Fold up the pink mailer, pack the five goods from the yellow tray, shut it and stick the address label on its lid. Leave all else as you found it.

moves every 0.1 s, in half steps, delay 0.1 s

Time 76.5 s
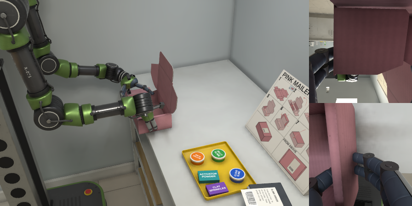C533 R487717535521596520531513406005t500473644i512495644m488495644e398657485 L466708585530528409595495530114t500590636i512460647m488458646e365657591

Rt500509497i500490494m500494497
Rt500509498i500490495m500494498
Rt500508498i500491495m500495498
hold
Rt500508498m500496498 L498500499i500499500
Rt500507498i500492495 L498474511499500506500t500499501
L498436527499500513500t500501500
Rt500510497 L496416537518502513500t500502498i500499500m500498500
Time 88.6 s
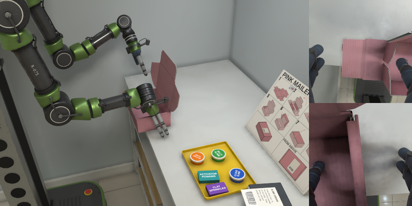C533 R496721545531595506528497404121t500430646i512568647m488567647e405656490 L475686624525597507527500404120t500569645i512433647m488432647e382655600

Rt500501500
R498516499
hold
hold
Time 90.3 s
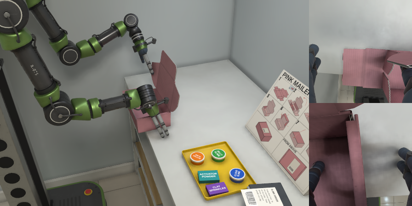C533 R496721545530595508528499404121t500430645i512568647m488569647e406655490 L486686629525597507527500404126t500575645i512425647m488426647e392651605

L518510525500494496500
R495514497496500500500t500503501 L464524516500490488500
R495514497m500498501 L412540509501486484500
Rt500504501 L381550502502486482500
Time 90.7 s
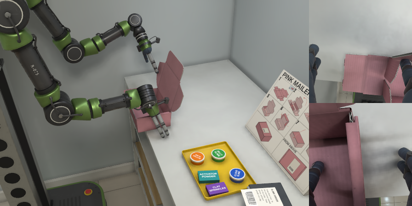C533 R496721545531595507527499404122t500430645i512568647m488569647e405656490 L485689632528596508531499405126t500576645i512425647m488426647e389652604

L369560499503484480500
Rm500497501 L368570496504484482500
L376582496504484482500
Rt500504502 L380590497506484483500
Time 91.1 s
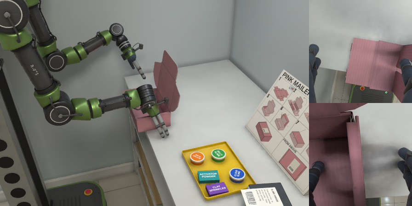C533 R496721545531595507527499404122t500430645i512568647m488569647e406655490 L465699633537592512538496408126t500575645i512425647m488426647e368657593

Rm500496501 L381592499507486481500
Rt500505502 L377590504506486478500
L370580509506488475500
Rm500496501 L369574514502490473500
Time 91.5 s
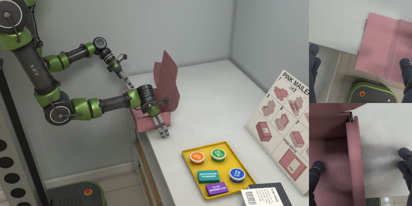C533 R496721545531595507527499404122t500430645i512568647m488569647e406655490 L447713634546587517545494411126t500575645i512425647m488426647e352656580

L389574512502492473500
Rt500506502m500495501 L420580507502492473500
L454588507503492476500
L482586506503492476500
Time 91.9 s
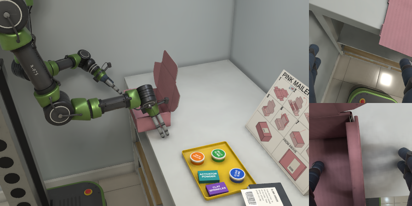C533 R496721545531595508527499404122t500430645i512568647m488569646e406655490 L432727636559578520547487413126t500575645i512425647m488426647e351654570

L518554513502494478500
Rt500507502 L547510519500496481500
Rm500494501 L551458517496500491500
L537420509491504499500
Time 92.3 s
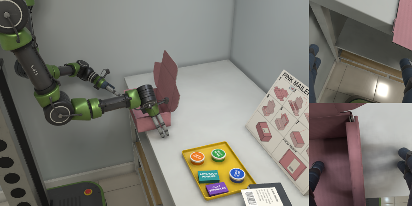C533 R496721545531595508527499404122t500430645i512568647m488569646e406655490 L437730638565573521547483414126t500575645i512425647m488426647e353655574

L525394497486508510500
R496514495t500507502m500495502 L523384489485512517500
L529384480484514518500
L534392476482516517500
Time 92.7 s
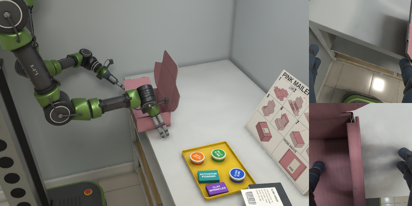C533 R496721545531595507527499404121t500430645i512568647m488568646e406655490 L441713637561578513544480413126t500574646i512425647m488426647e353655575

L527422479487514513500t500501500
L517454484
L507480493495504504500
Rt500508502 Lt500502499
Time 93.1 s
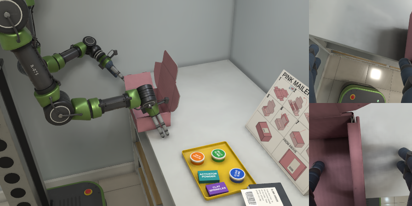C533 R496721545531595507527499404121t500430645i512568647m488568646e406655490 L444704634557582505540478411126t500574646i512425647m488426647e354656578

hold
Rm500495502
L504498498t500497500i500505500m500504500
L522486488494508501500t500488500i500513500m500512500
L544474475488518504500m500511500
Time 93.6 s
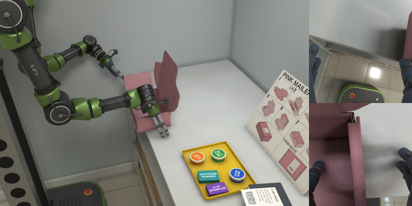C533 R496721545531595507527499404121t500431645i512568647m488568647e406655490 L445703634556582504540477411121t500570646i512432648m488431647e354656579

L560464464483524508500t500490499i500509499m500511499
L567462457480524509500t500490499i500509499m500511499
L562466444478520510500t500489500i500510500m500511500
L557472434478516510500t500489500i500511500m500512500
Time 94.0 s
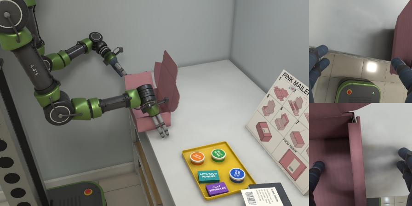C533 R496721545531595507527499404121t500431645i512568647m488568647e406655490 L453699629553584491531471409096t500557646i512443647m488445646e360657587

L552478427479512508500t500489500i500512500m500513500
L548484422481508507500t500489500i500511500m500512500
Rm500494501 L549490420487508506500t500496500i500510500m500505500
L548494419491508506500t500495500i500505500m500505500
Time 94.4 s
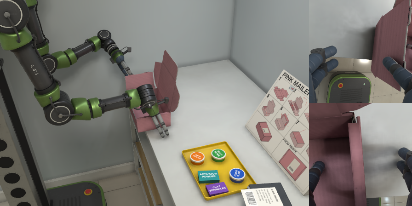C533 R496721545531595507527499404121t500431645i512568647m488568647e406655490 L461695618548585479527462411068t500543646i512457647m488459646e363657590

Rt500508503 L549500420499514509500t500499500i500500499m500501500
L549508424509518512500t500492499i500504500m500506500
L544524433519520514500t500485497i500511499m500512499
L532540440528516515500t500482496i500515498m500515498
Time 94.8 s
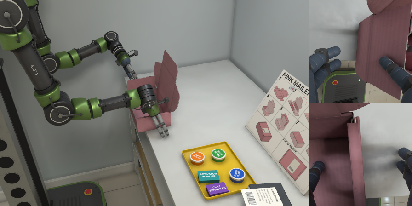C533 R496721545531595507527499404121t500430645i512568647m488568646e406655490 L469696606542588476522464409056t500535645i512461647m488463647e368657592

L520556452535506515500t500508501i500499500m500497500
L509566463541498514500t500518503i500493501
L499570483542492512500t500523504
Rt500509502 L494568499539490510500t500517501
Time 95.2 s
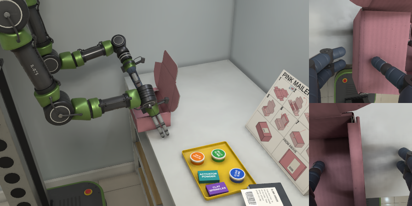C533 R496721545531595508527499404121t500431646i512568647m488568646e406655490 L472704599534594491521483404054t500536645i512464647m488464646e368657592

Rm500495502 L493548503527492505500t500510501
L496528500517494503500t500504500
L498514496t500499501
Lt500496500
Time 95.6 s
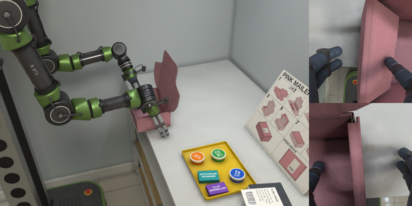C533 R496721545531595507527499404120t500431645i512568647m488568647e406655490 L471711599531595506525497403070t500549646i512462647m488462646e366657591

L499504497t500494500
Lt500493500
Rt500509503 Lt500493500
Lt500492500
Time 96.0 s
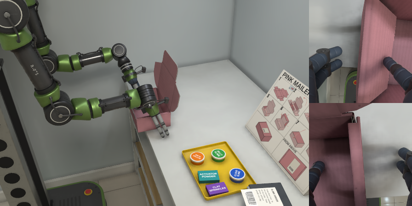C533 R496721545531595507527499404120t500431645i512568647m488568647e406655490 L471712599530595507526498403066t500545646i512462647m488462646e366657591

Lt500492500
Lt500492500
Lt500492500
Rm500496501 Lt500492499
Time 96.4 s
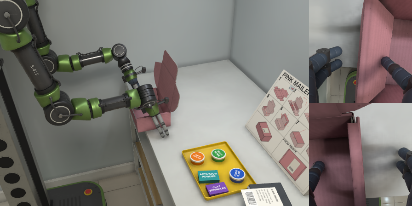C533 R496721545531595507527499404121t500430645i512568647m488568647e406655490 L471712598530595507526499403062t500542646i512462647m488462646e366657591

hold
Rt500510503 Lt500493499
Lt500495500i500501500m500501500
L499502502499500502500t500499500i500505500m500505500
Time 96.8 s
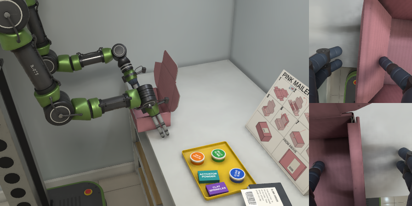C533 R496721545531595507527499404121t500431645i512568647m488568647e406655490 L471712598530595507526499403059t500539645i512462647m488462646e366657591

L499504502t500501500
L499508502496500502500i500505500m500505500
L499510502495502504500i500505500m500505500
L499512502495502504500i500505500m500505500
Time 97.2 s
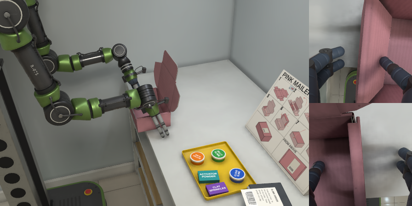C533 R496721545531595507527499404120t500431646i512568647m488568647e406655490 L471712599530595506526498403056t500541645i512467647m488467646e367657591

L499512502495502504500i500505500m500505500
L499512502t500499500i500505500m500505500
L499512502497500505500i500506500m500505500
L496510502495500504500t500499500i500506500m500505500
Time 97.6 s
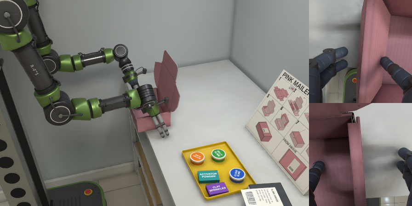C533 R496721545531595507527499404120t500431646i512568647m488568647e406655490 L471714599528596503525496403051t500541645i512473647m488473646e368657591

Rt500510502 L494508501493502500500t500499500i500506500m500505500
L493508500491502499500t500499500i500506500m500505500
L490506501492504498500t500499500i500506500m500505500
L488506500491504499500t500499500i500506500m500505500
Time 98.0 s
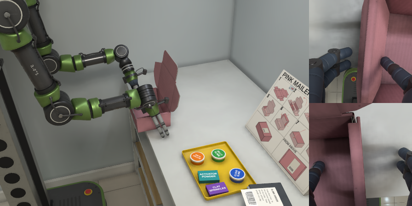C533 R496721545531595507527499404120t500431645i512568647m488568647e406655490 L470715599527596498524491403044t500542645i512481647m488480646e369657592

L488504500490504496500t500499500i500506500m500505500
L491504499492502498500t500499500i500506500m500505500
Rt500510503 L494504501t500499500i500506500m500505500
Lt500499500i500506500m500505500
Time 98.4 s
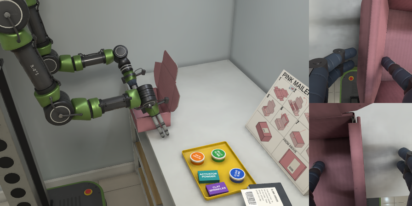C533 R496721545531595507527499404120t500431645i512568647m488568647e406655490 L469716599528596494523487403039t500543645i512488647m488485646e368657592

L499504502t500499500i500506500m500505500
L499504502t500499500i500506499m500505500
L499504502t500499500m500505500
L498504503i500501500m500505500
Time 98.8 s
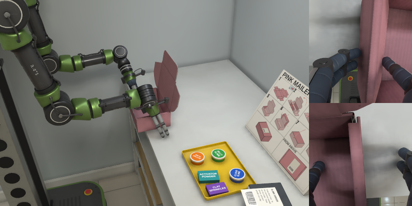C533 R496721545531595507527499404120t500431645i512568647m488568647e406655490 L469717599528596493523486404034t500544645i512494647m488491647e368657592

Lt500499500m500505500
Lt500485499i500510496m500509496
L499502502t500471494i500519490m500516490
L499502502t500463489i500524485m500522486
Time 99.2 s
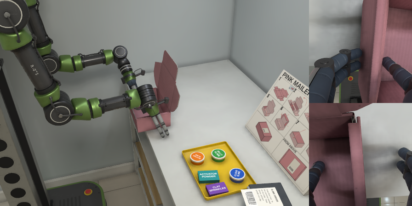C533 R496721545531595507527499404120t500431645i512568647m488568647e406655490 L468717600528596493523487404025t500539645i512497646m488496646e368657592

Rt500509503 Lt500472491i500522486
Lt500470490i500527485m500524487
hold
Rt500509503
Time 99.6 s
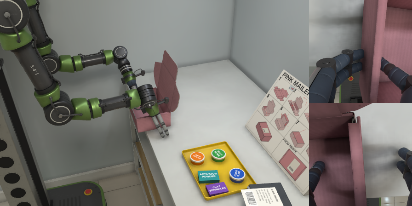C533 R496721545531595508527499404120t500432646i512568647m488568647e406655490 L468717600528596494523487404014t500531644i512500645m488500644e368657592

hold
Lt500474490i500525484m500524486
hold
Rt500506502
